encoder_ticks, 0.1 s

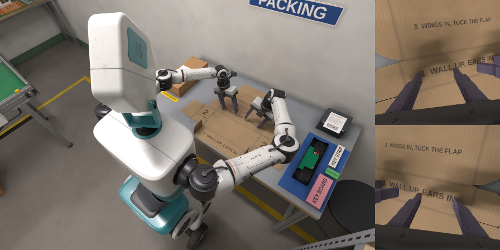R joints 83 31 -93 62 -78 72 -151, 590 -178 29, 1 29 -96, -3 -96 -29, 75. L joints 82 1 -94 41 -79 72 -144, 594 -26 28, -1 -29 -96, -3 -96 29, 75. Torso joints 320. Base. Camera -110 -385 976, 40 43 -81, 62 -78 -10
2987,2404,989,2749,1165,2870,328,75,2985,2056,982,2512,1154,2863,407,75,320,0,0,2048

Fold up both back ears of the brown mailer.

3023,2390,944,2760,1115,2903,372,75,3008,2023,943,2480,1127,2913,426,75,324,0,0,2048
